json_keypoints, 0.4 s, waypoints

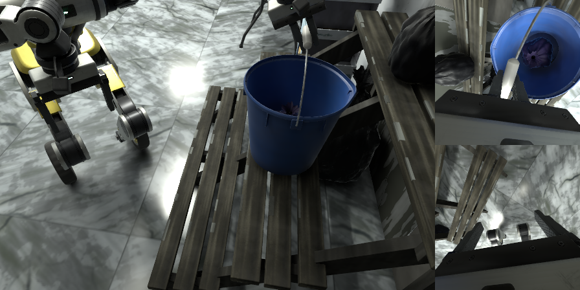R 463 -61 512, 0 0 -100, 0 -100 0, 110. L 616 445 587, 27 39 -88, -62 -62 -47, 20. Camera 1031 -109 942, -56 39 -73, 58 82 0
{"right": {"points": [463.3, -61.3, 631.6, 463.3, 3.6, 511.6, 463.1, -126.4, 511.7]}, "left": {"points": [583.6, 397.8, 692.1, 604.0, 432.7, 577.4, 628.7, 457.4, 596.2]}}

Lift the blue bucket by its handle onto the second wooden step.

{"right": {"points": [462.7, -61.4, 631.9, 462.8, 3.4, 511.8, 462.6, -126.6, 512.0]}, "left": {"points": [584.7, 397.5, 691.3, 599.5, 428.3, 573.2, 633.2, 461.8, 598.4]}}
